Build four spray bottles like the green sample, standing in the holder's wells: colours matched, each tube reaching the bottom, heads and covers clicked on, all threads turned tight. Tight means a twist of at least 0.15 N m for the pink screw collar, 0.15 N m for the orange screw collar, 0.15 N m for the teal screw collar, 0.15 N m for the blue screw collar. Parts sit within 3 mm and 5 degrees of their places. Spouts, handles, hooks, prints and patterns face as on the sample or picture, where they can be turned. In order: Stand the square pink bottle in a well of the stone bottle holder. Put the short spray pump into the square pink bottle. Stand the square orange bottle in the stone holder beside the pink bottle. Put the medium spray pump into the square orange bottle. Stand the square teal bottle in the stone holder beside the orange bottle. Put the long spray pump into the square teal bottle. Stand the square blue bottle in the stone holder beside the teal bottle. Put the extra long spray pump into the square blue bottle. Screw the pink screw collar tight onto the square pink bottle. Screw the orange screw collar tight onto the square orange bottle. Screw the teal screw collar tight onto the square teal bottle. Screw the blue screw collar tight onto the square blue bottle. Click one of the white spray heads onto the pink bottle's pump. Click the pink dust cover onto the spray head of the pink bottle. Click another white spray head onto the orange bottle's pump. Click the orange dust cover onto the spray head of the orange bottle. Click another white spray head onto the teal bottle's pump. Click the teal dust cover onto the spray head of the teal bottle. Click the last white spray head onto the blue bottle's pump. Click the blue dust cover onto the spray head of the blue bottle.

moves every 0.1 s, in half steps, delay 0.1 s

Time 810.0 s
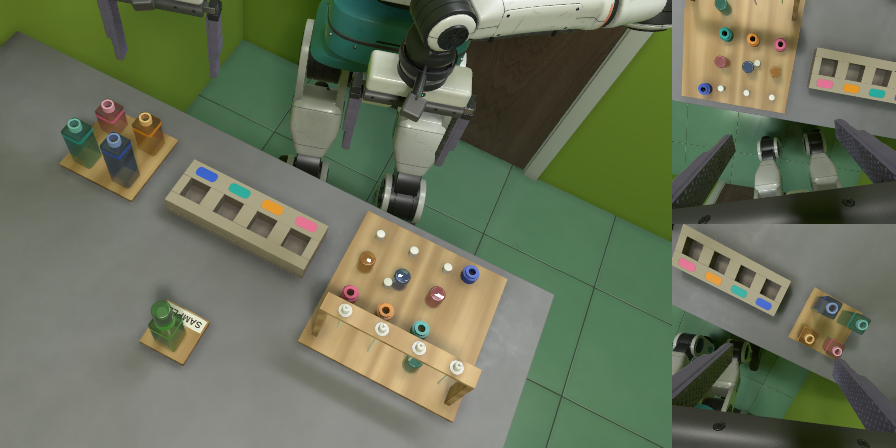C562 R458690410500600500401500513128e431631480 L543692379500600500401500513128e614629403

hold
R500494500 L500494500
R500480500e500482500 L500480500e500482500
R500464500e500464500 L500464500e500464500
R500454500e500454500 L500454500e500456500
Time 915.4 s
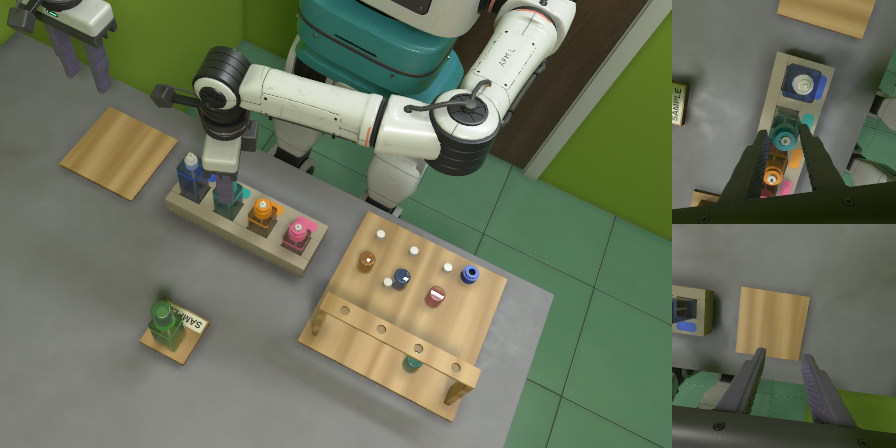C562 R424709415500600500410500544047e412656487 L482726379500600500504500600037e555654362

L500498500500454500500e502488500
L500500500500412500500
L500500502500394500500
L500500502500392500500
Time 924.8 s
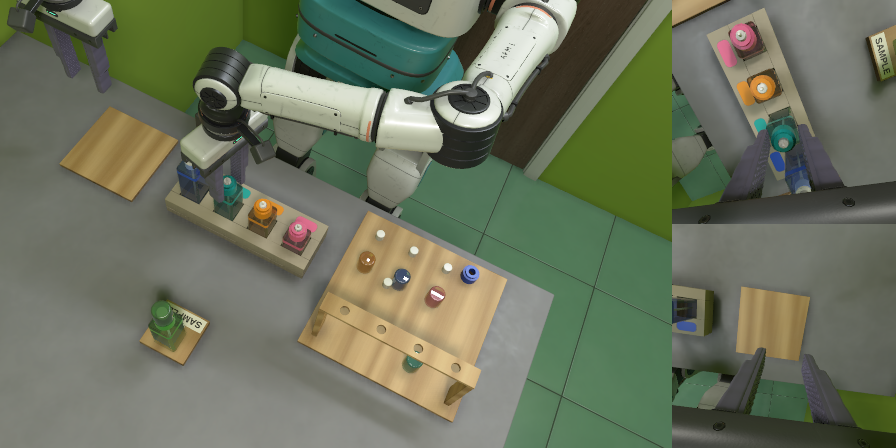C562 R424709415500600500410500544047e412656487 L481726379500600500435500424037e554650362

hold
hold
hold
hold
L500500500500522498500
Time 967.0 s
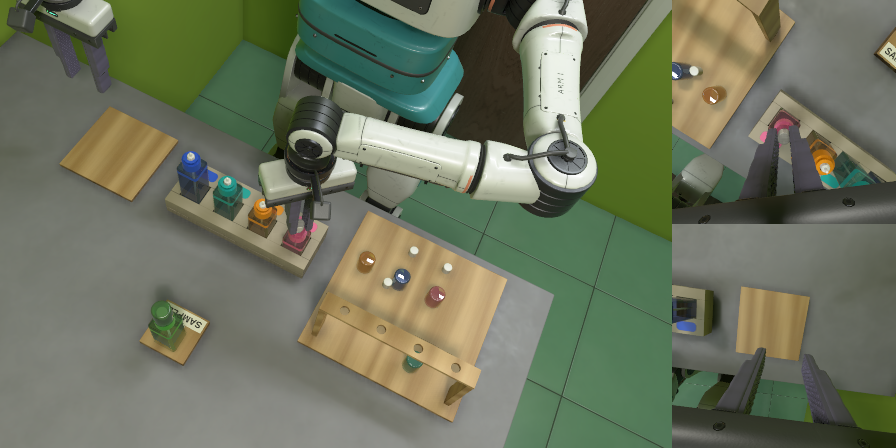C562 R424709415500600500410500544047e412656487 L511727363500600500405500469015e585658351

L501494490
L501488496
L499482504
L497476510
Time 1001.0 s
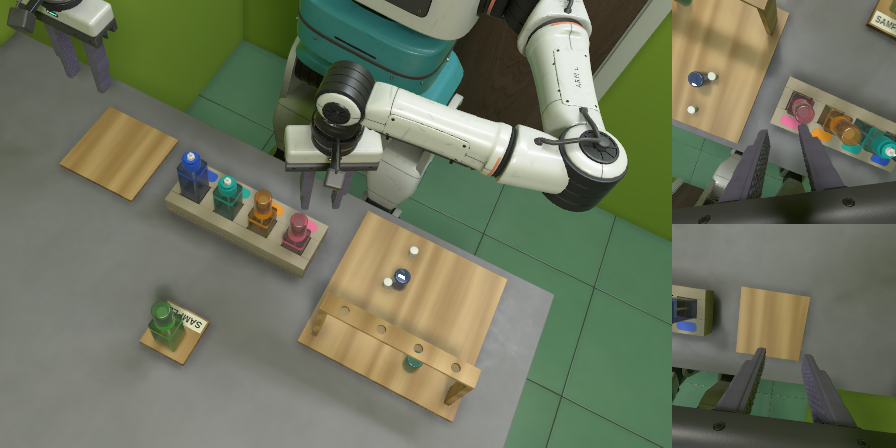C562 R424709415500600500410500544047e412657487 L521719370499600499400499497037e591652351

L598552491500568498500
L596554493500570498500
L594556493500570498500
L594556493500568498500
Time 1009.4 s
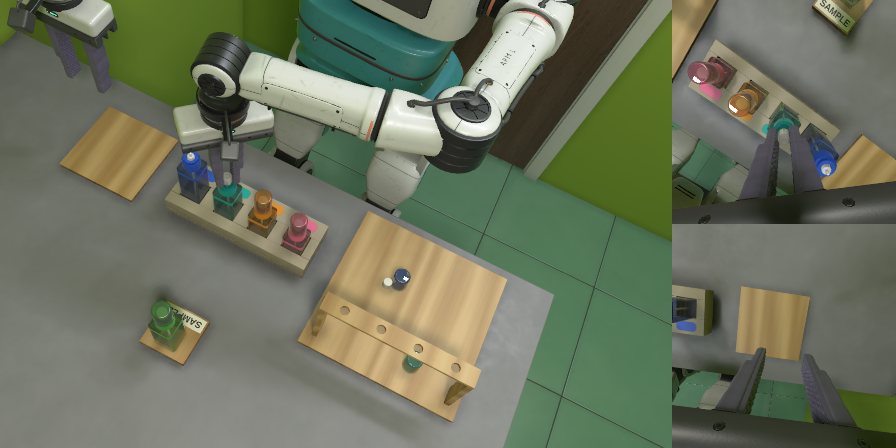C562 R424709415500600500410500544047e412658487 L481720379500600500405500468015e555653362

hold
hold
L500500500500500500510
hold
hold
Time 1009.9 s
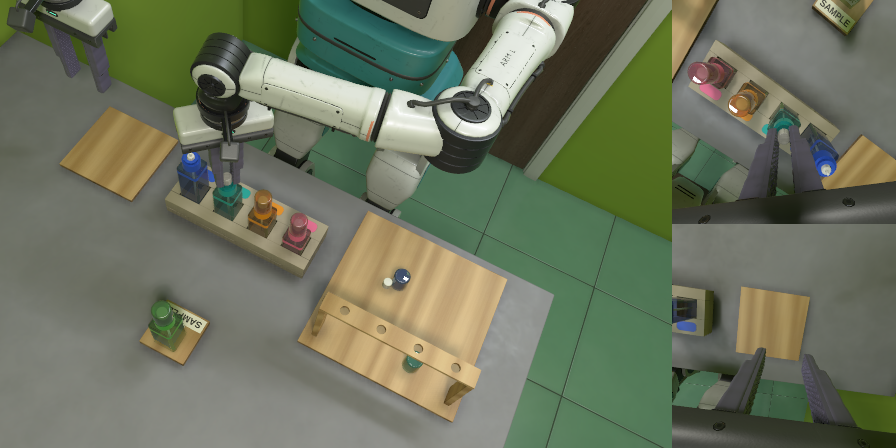C562 R424709415500600500410500544047e412657487 L481720379500600500405500468015e555653362

hold
L500498500
L500486500
L502470500
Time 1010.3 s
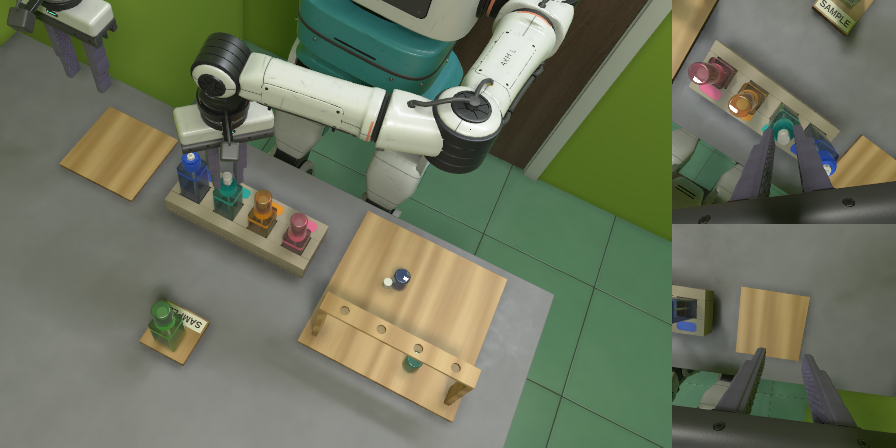C562 R424709415500600500410500544047e412657487 L481719379500600500405500468025e555653362

L504458499
L509454493498502500500
L527472479496510499500
L551494465496516497500
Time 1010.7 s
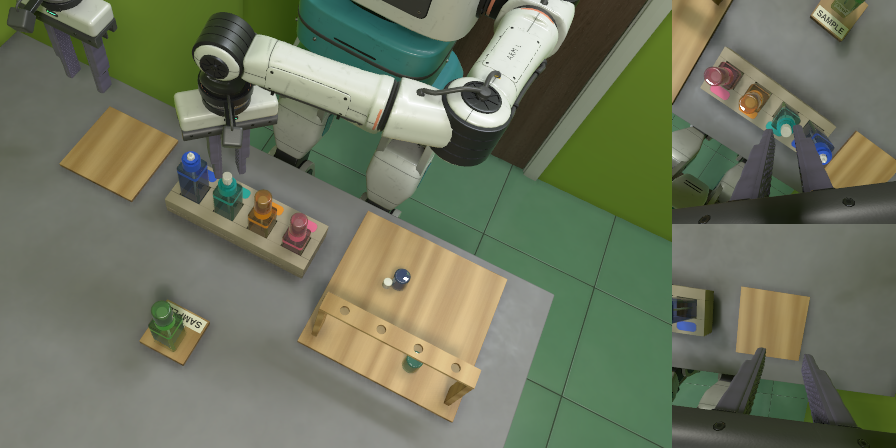C562 R424709415500600500410500544047e412657487 L483710378500600499405499470025e556649362

L572504449496518497500
L583506441496520499500
L587506437496522499500
L589506438496522497516
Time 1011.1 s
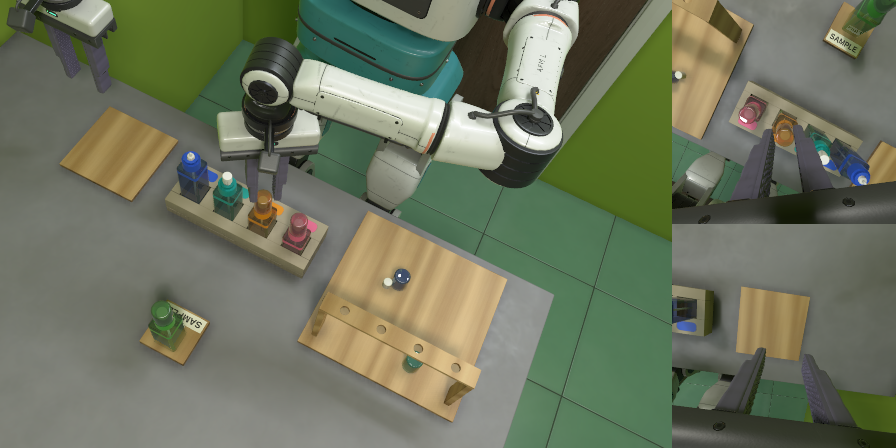C562 R424709415500600500410500544047e412657487 L501711364500600495401499487025e576649354

L589506440494520497500
L587506437494520497500
L587506437496520499500
L587506439496520499500
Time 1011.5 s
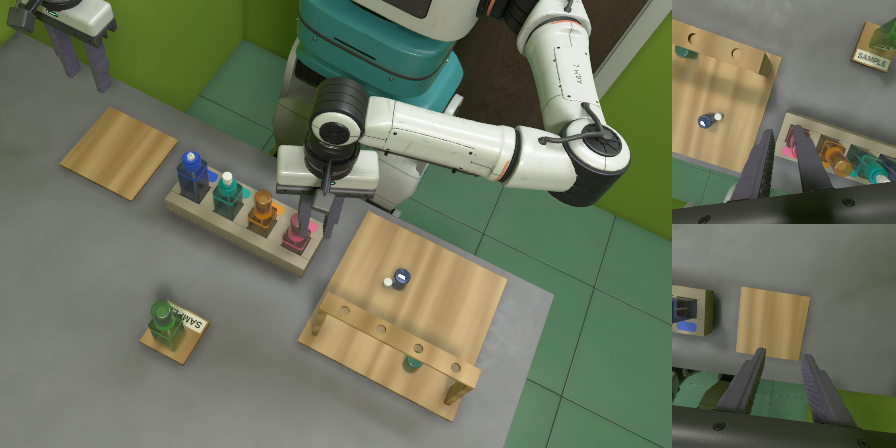C562 R424709415500600500410500544047e412657487 L521713351499600492400499502040e596651351

L585506439494522499500e587500510
L585506437494522499500
L587504437494520499500
L587504437494520499500
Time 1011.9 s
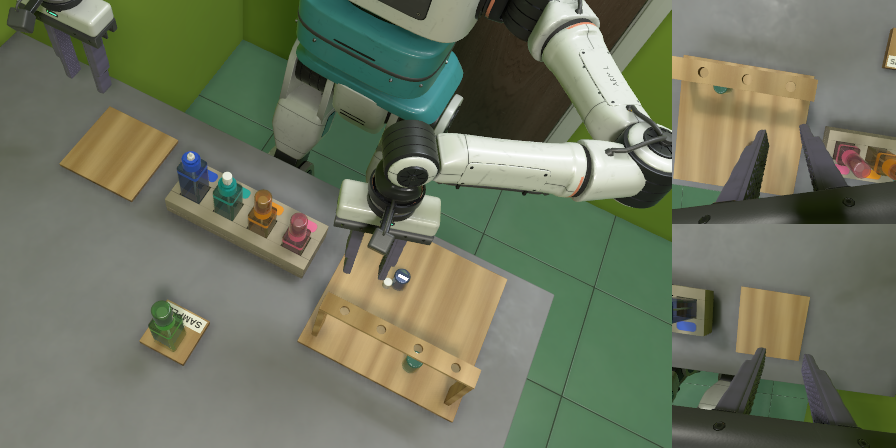C562 R424709415500600500410500544047e412658487 L540714337497599488402499519041e616652354

L585506439494522499500
L581506442496522499500
L569504451496520501500
L556508459496516501500
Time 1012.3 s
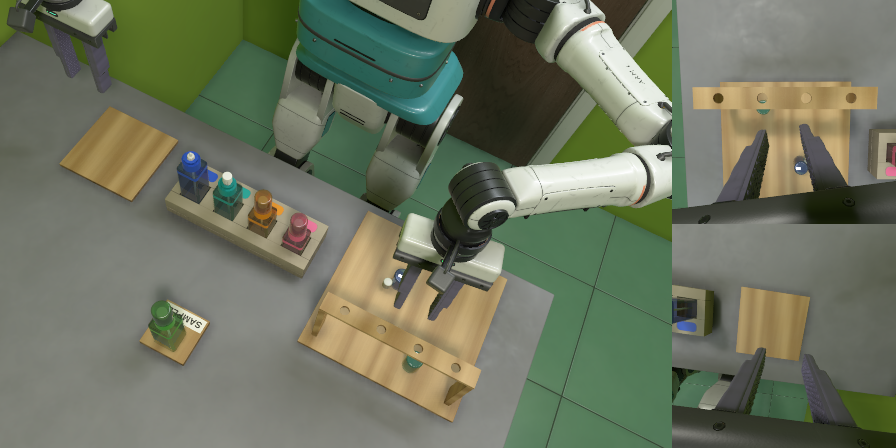C562 R424709415500600500410500544047e412658487 L556715325494599486405499533041e629655359

L534524470496512499500
L513544482
L500568486e498512498
L496584485
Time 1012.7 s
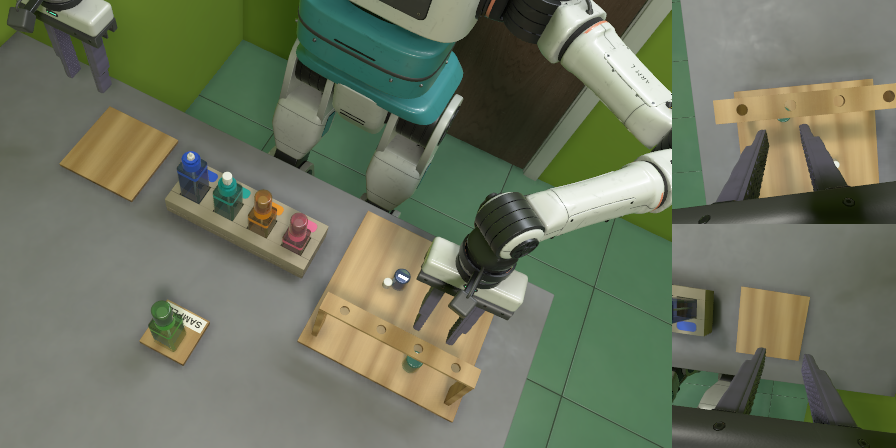C562 R424709415500600500410500544047e412658487 L562722319493599484408500539041e635657362

L494582487
L495568489
L495544493
L499524496
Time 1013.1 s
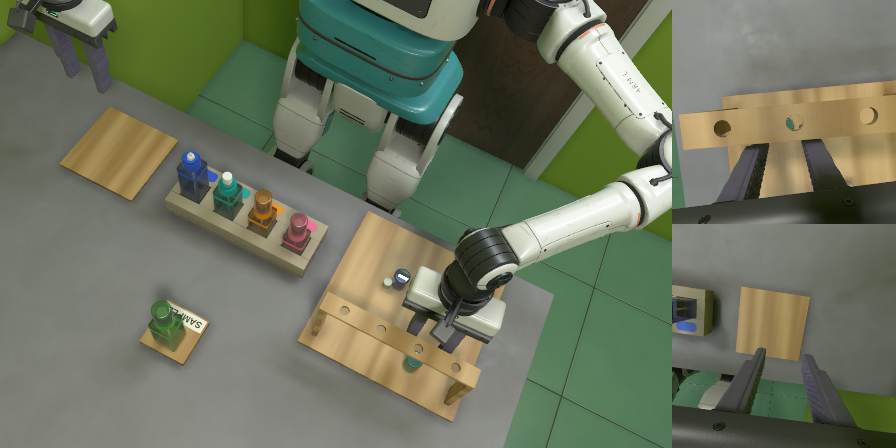C562 R424709415500600500410500544047e412657487 L561738317494599485408500539041e632662360

L500510498
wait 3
L500500500
L500500500500502500500
hold
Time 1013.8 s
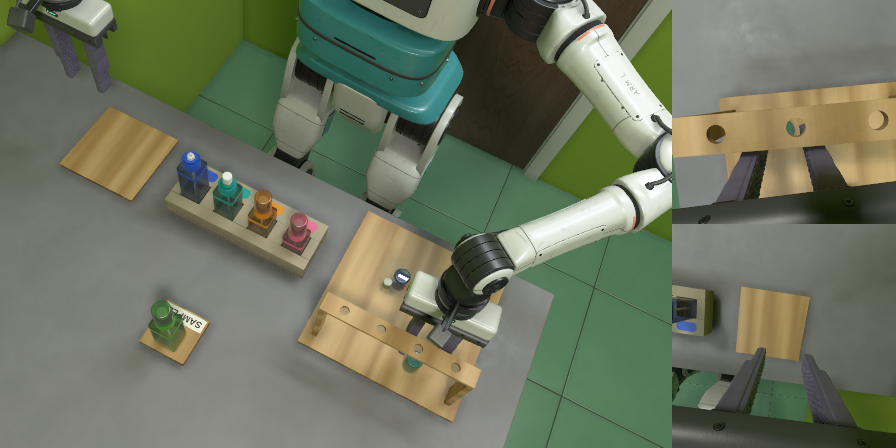C562 R424709415500600500410500544047e412657487 L561740316493599484408500539041e632663360

hold
L498508500
L498518498
L499528496
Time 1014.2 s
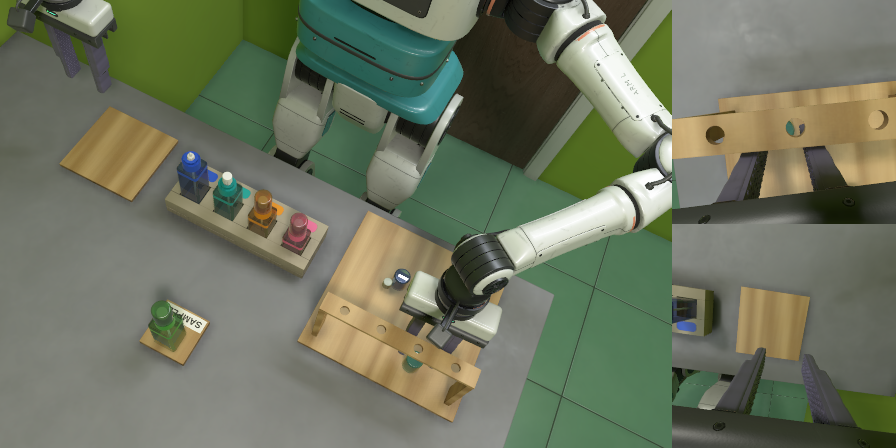C562 R424709415500600500410500544047e412657487 L561741316493599484408500540041e632663360

L499532496
L499526496
L498516498
hold
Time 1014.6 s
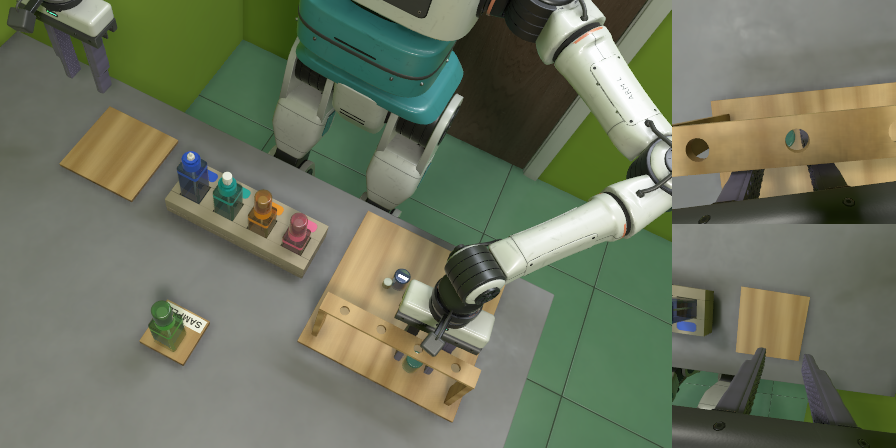C562 R424709415500600500410500544047e412657487 L560747315493599484408500540041e630665359

hold
L500500498500500500479
hold
L500500500
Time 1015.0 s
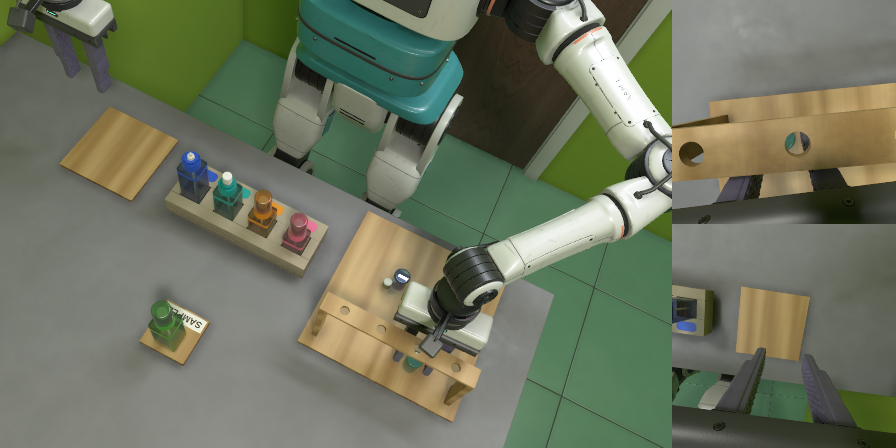C562 R424709415500600500410500544047e412657487 L560748315493599484408500540041e630665359

hold
hold
hold
L500498500
L502486502
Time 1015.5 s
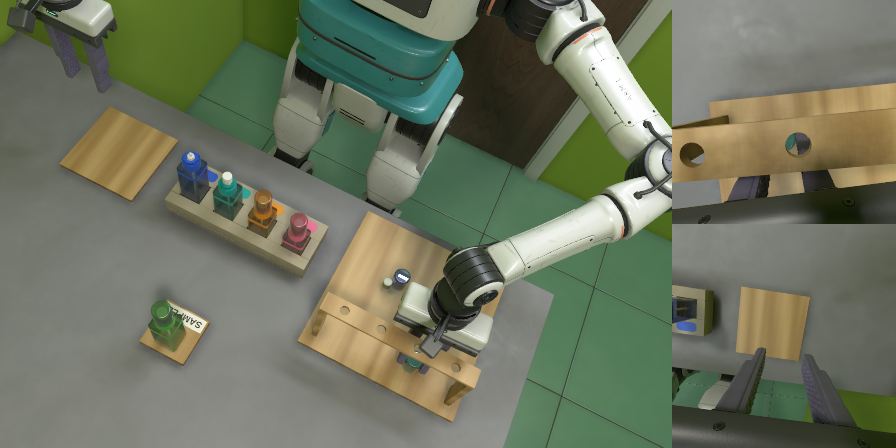C562 R424709415500600500410500544047e412657487 L560748315493599484408500540027e630665359

L503470506
L506444513
L508422517500500500500
L508406517
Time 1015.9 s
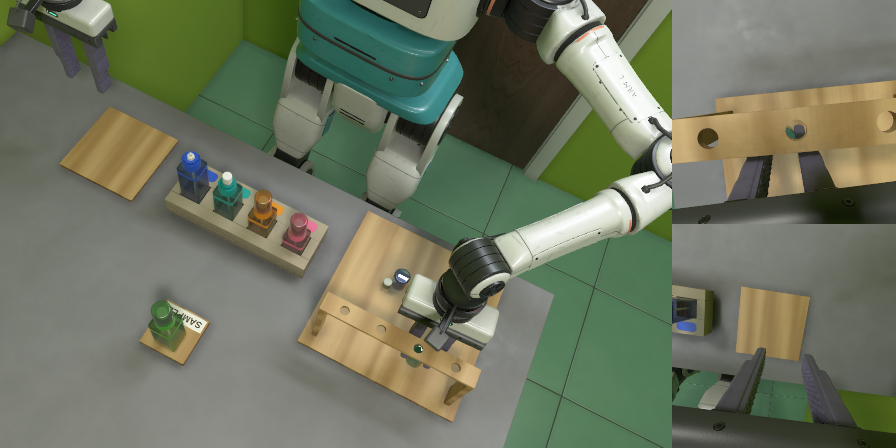C562 R424709415500600500410500544047e412657487 L561739317493598484408500540027e634662361

L504402515
L494404513e498466500
L479414517e489464494
L455438534
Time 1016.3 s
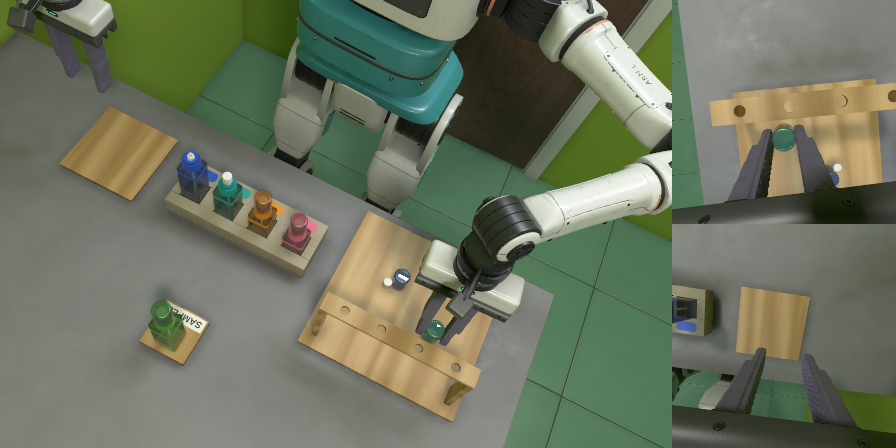C562 R424709415500600500410500544047e412657487 L561717321493598484408500540027e634655361

L433462549
L420478556
L417486559
L415488561
